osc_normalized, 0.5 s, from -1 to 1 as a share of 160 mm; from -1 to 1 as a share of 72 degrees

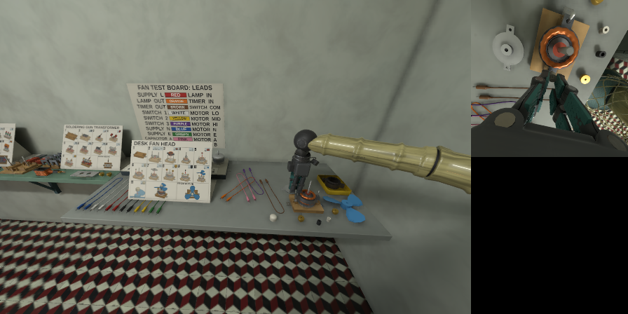R 722 -270 102, 0 0 -100, -100 5 0, 13. Base. Camera 142 0 556, 89 1 -46, 1 -100 0

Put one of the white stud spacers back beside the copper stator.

[0.003, 0.002, -0.079, 0.000, 0.000, 0.000, 0.85, 0.000, 0.000, 0.000]
